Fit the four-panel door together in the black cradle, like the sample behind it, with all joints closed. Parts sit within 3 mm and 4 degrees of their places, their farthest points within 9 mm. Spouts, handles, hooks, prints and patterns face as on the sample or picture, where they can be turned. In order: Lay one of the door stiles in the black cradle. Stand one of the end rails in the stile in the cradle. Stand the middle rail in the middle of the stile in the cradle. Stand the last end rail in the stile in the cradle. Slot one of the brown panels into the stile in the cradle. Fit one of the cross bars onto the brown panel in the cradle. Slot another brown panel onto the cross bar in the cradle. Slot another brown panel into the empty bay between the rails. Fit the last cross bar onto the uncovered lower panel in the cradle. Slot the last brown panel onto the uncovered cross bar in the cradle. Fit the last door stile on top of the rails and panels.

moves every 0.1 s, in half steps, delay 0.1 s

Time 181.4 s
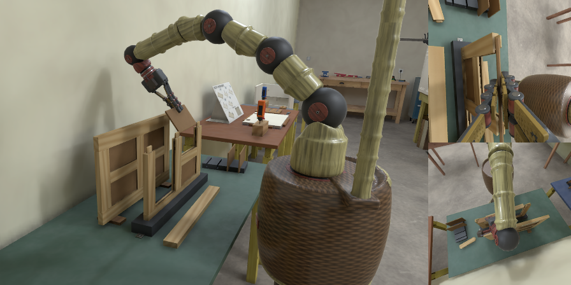C516 R463564597564577501574439474005e505483541

hold
R503496497
hold
R502500495
R501504492
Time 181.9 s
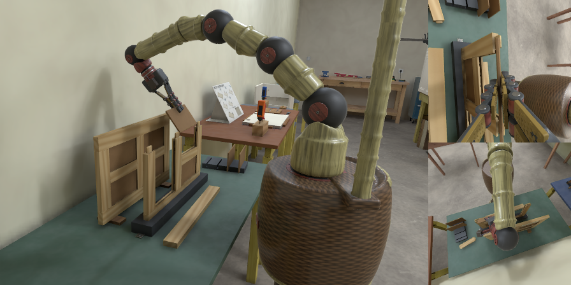C516 R463564597564577501575439474005e505483540

R502506490
R503506493
R504506495
R503508497
R503508497
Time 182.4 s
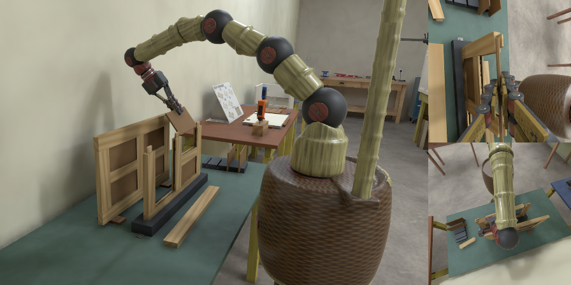C516 R463567596564577501575439474005e504483540

R503510497
R503496497
hold
R503494499
hold
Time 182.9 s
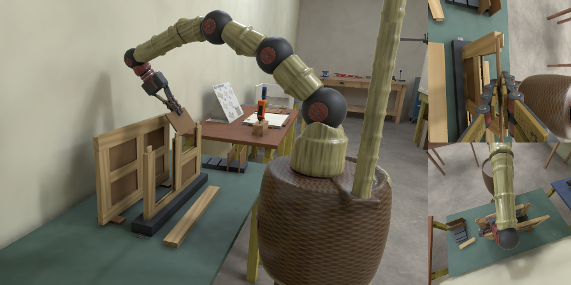C516 R463567596564577501574439474005e504483540

hold
hold
R511490494505500513500
R519486491508500526500
R527482488511500533500
R529484489511500533500
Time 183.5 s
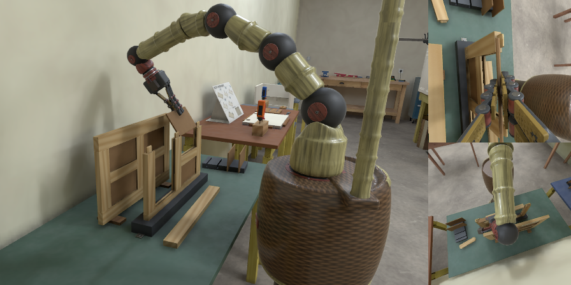C516 R465565595555583505581448471005e513471536

R525488489510500533500
R522490490510500531500
R523494488510500531500
R525496487509500530500
R527498488509500530500
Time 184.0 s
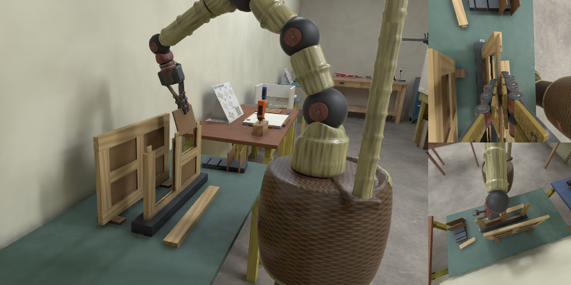C516 R471563592530594515592476467005e531453526

R526502490507500529500
R524504491506500527500
R521508492504500521500
R513508495501500513500
hold
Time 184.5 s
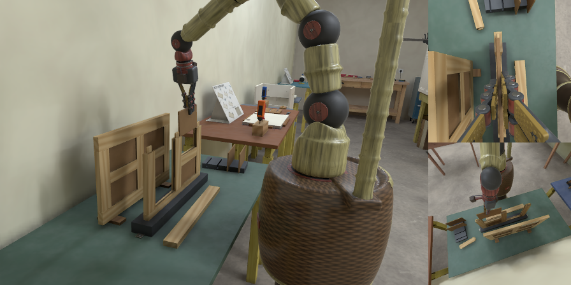C516 R477563590508597523594500467005e544445519

hold
hold
hold
R505490498
R505472498496500500500
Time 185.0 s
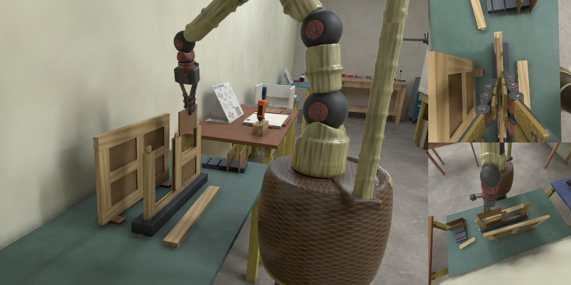C516 R477563590507597524594501467005e545445519

R504454502499500502500
R503448499503500499500
R499460497501500494500
R492476499498500486500
R481494505493500477500
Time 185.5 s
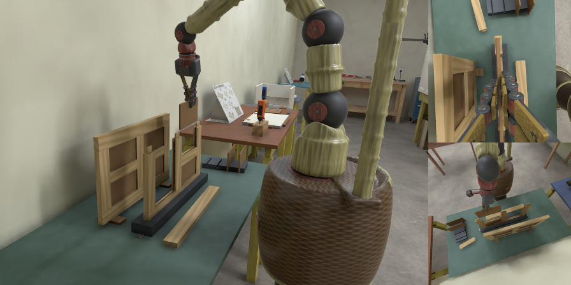C516 R477554590509597522594498467005e545444518

R474506508490500469500
R474512510487500464500
R474510510487500464500
R475508507487500464500
R478508506487500464500
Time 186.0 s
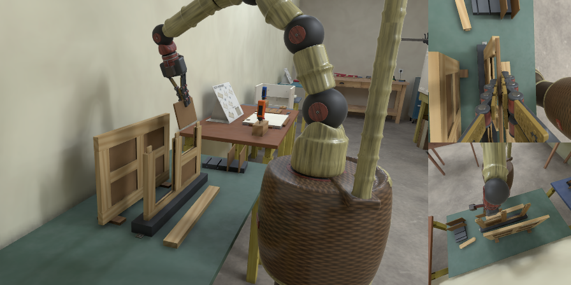C516 R469556593537592512590469468005e524458529

R477508507487500466500
R477508507489500467500
R482506505491500472500
R488504501492500479500
R496500500496500489500
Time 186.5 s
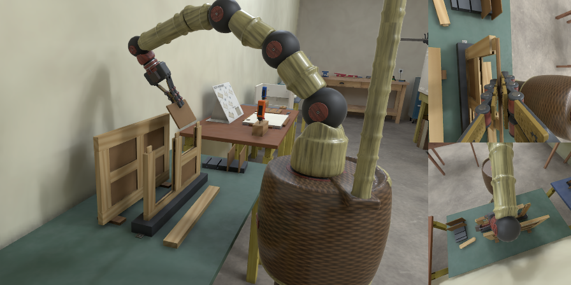C516 R463558595561579503577442473005e507478538

hold
hold
hold
R502514496
R502528495498500499500
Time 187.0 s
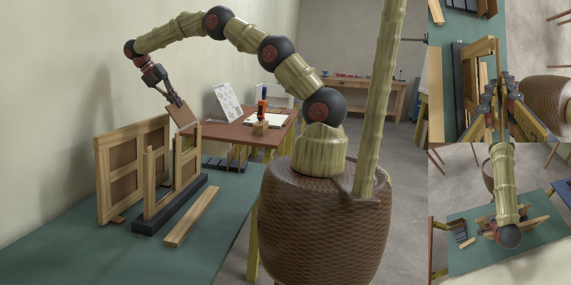C516 R463559595563577503575439473005e505480539

R506526501
R508510508
hold
R506496501
hold
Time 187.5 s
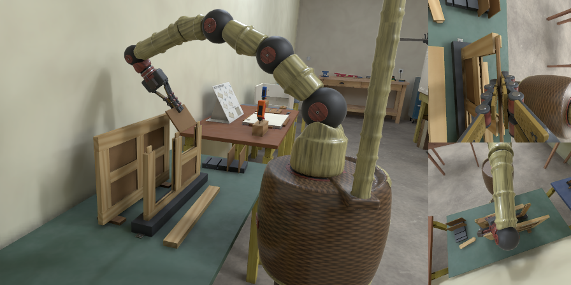C516 R463564597564577501575439474005e505482540

R503496499
hold
R502500495
R504504491
R505504489
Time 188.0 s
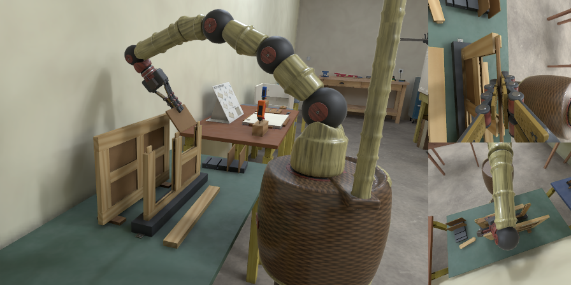C516 R463564596564577502575439474005e505482540

R503506493
R502508495
R502510496
R503508497
R503508497
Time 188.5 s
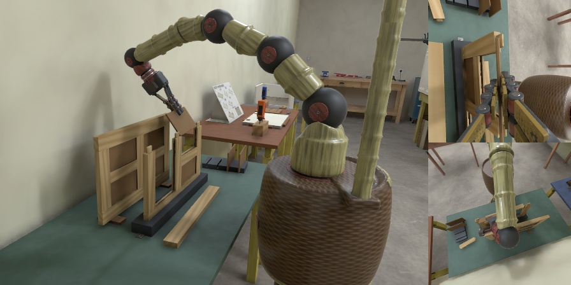C516 R463567595564577502575439474005e504483540

R503496497
hold
hold
hold
hold
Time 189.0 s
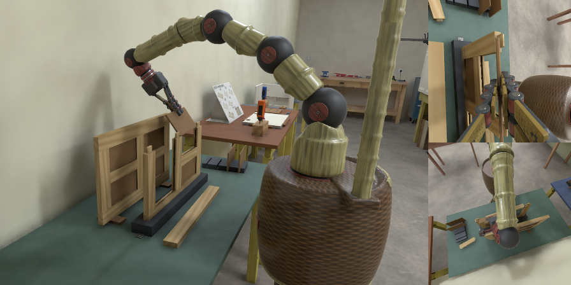C516 R463567595564577502575439474005e504483540

hold
R511490496505500513500
R521484492508500526500
R527482488511500533500
R529486489511500533500
R525488489510500531500
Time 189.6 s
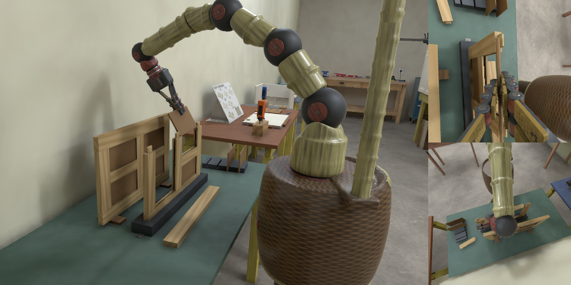C516 R467565594549587507584455470005e517466534

R522490490511500529500
R523494488511500529500
R525496487509500530500
R527498488509500530500
R526502490507500529500
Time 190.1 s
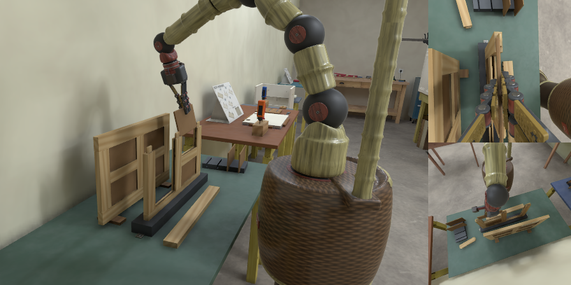C516 R473563592524595517593482467005e535450524

R524504491507500525500
R521508492504500521500
hold
hold
R503508499496500500500
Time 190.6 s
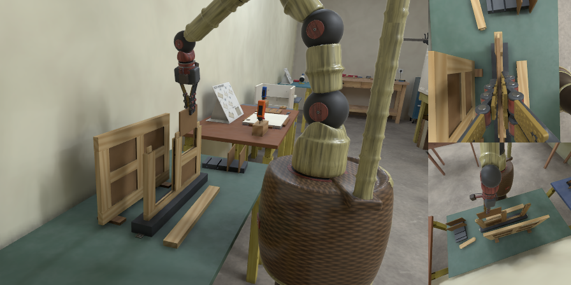C516 R477563590507597524594501467005e544445519

hold
hold
R504488500
R503470499496500500500
R499454502500500500500
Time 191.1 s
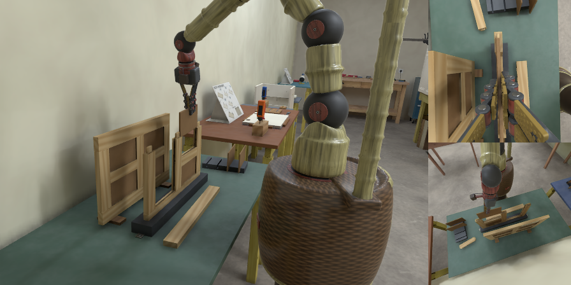C516 R477562590507597523594500467005e545444518

R501450498503500497500
R497460497501500492500
R492474499498500486500
R482494505493500477500
R475506511489500471500
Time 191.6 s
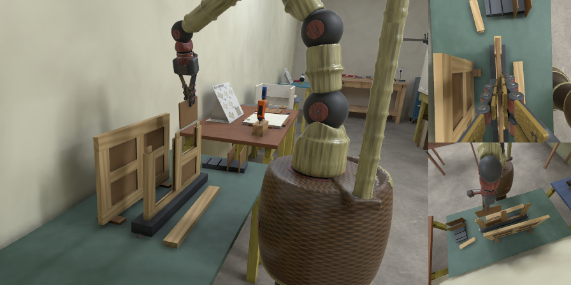C516 R476553590514596522594494467005e541446520

R474512510487502466500
R474510508485502465500
R477508507485500465500
R479506508487500466500
R479506508487500466500
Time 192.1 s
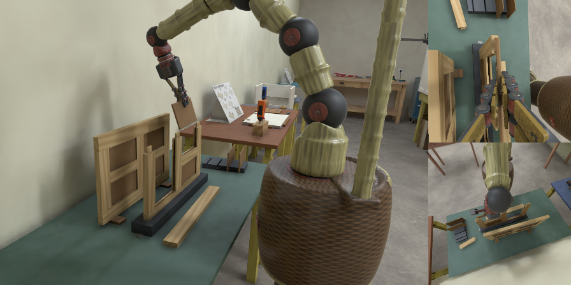C516 R468556594543590510587462470005e520463532

R477508507489500467500
R481508505491500472500
R488504503492500479500
R497498501494500489500
R503496497
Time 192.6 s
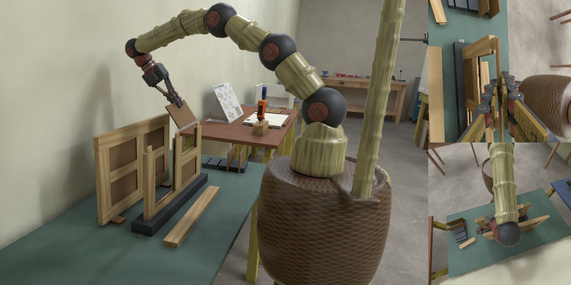C516 R463559596563577502575439474005e506480539

hold
R503496497502500501500
hold
R501502498
R502514496
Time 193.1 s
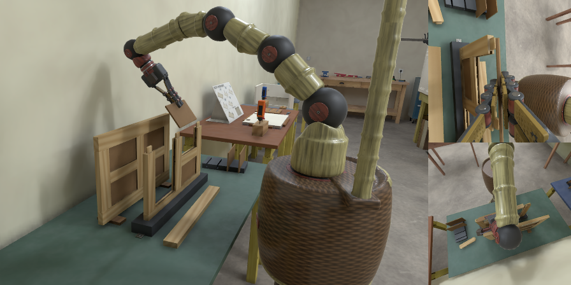C516 R463559596564577502575439474005e505481539

R502528495
R504524500
R506512507
hold
hold
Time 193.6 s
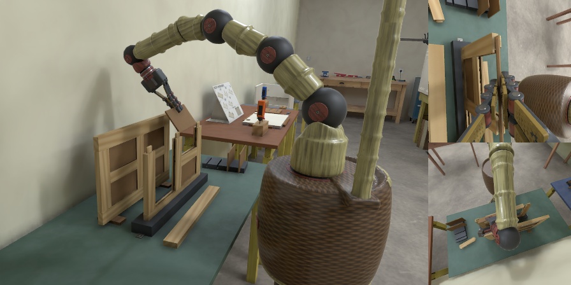C516 R463564596564577501574439474005e505483540

hold
R503496497
hold
R502500495
R504502491
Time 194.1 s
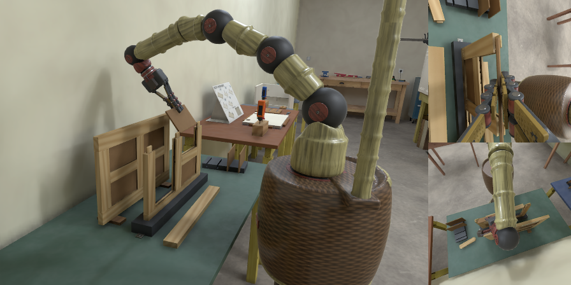C516 R463564596564577502575439474005e505483540

R503504488
R502504490
R502508495
R502508496
R503508497
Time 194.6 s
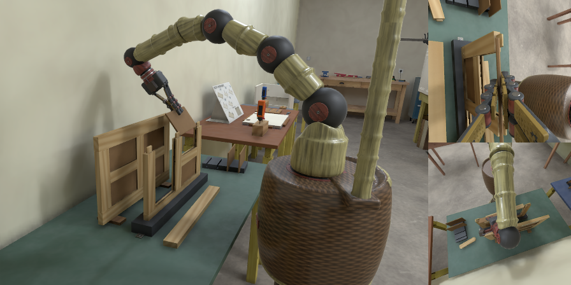C516 R463567595564577502575439474005e504483540

R503508497
R503510497
R503494497
hold
hold
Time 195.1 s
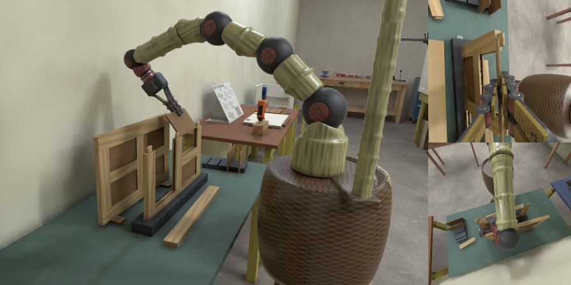C516 R463567595564577501575439474005e504483540

R503496497
hold
hold
R511490496505500513500
R519486491510500526500
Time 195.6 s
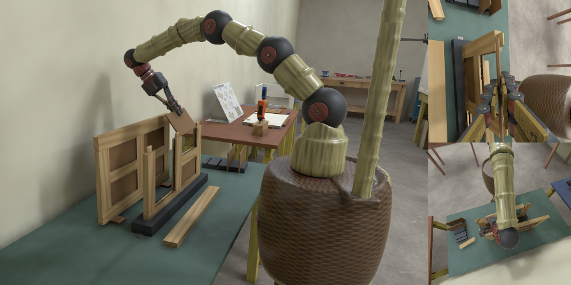C516 R463567595562578502576441474005e506481539

R527482488513500534500
R527484488512500532500
R523488488510500531500
R522490490510500531500
R525492489510500531500
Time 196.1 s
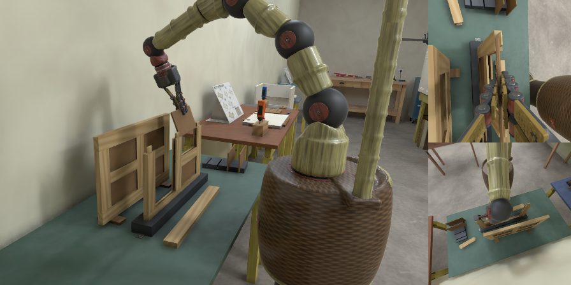C516 R469564593536593511590469469005e524459530

R527492488511500529500
R527494488510500526500
R525496489510500526500
R521498492508500526500
R519498491506500520500
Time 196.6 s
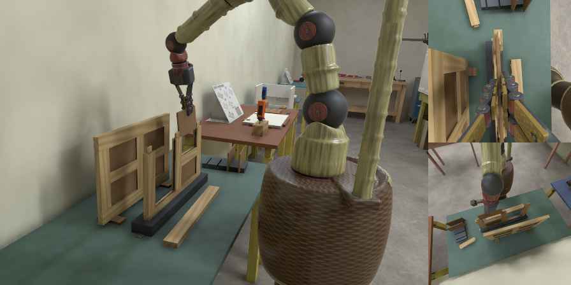C516 R475564591512597520594495467005e541447521

R512498492503500512500
R506498496
hold
hold
hold
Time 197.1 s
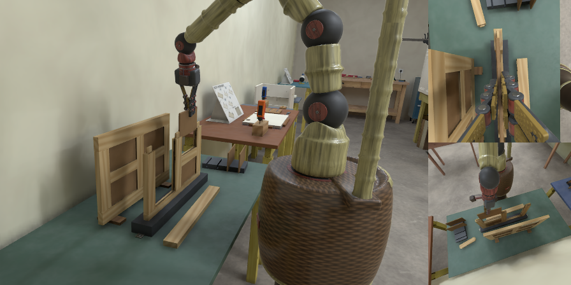C516 R477565590507598521594500467005e544446519

hold
R503492497
hold
R503494499
hold
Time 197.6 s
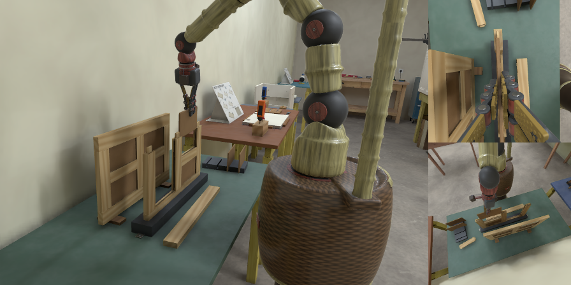C516 R477564590507597521594501467005e544445519

R503496497
hold
R503506497
R503524499
R503540499
R501546498
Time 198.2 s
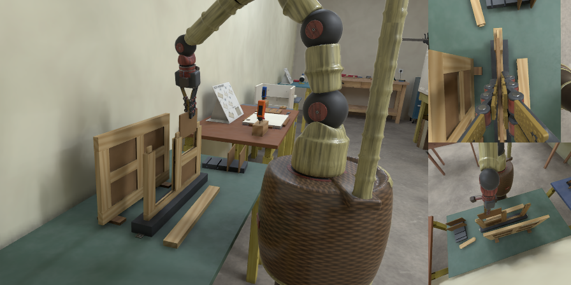C516 R477569590507598521594501467005e543447521

R502546496
R504546495
R503542497
R503536497502500501500
R503526497
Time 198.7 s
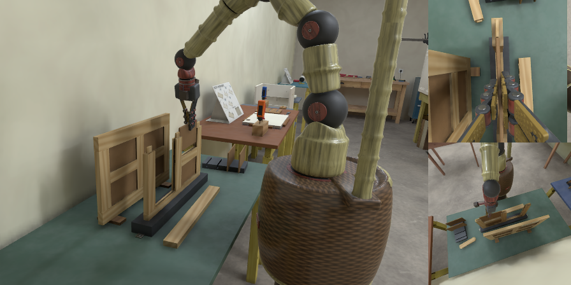C516 R477581590507597521594501467005e539451524

R501510498
hold
hold
R503496497
hold
hold
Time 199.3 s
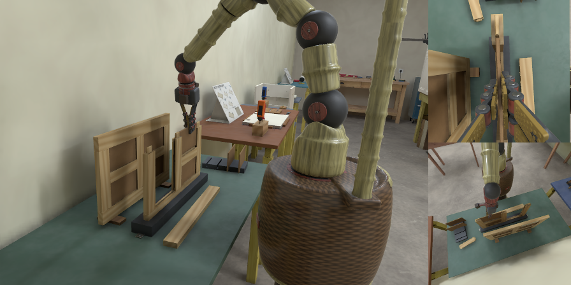C516 R477583590507597522594501467005e538452524

R501498498
hold
hold
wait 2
R502500496
R502506496
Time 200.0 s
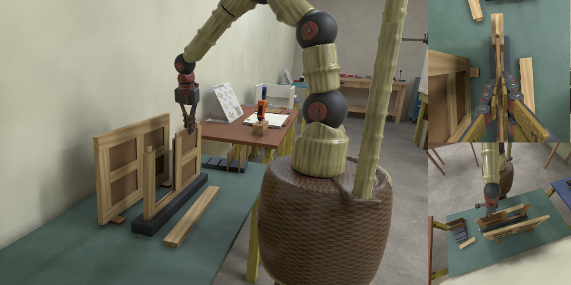C516 R477583590507597522594501467005e538452524

R501508498
R503508499
R503508499
R503508497
R503508497
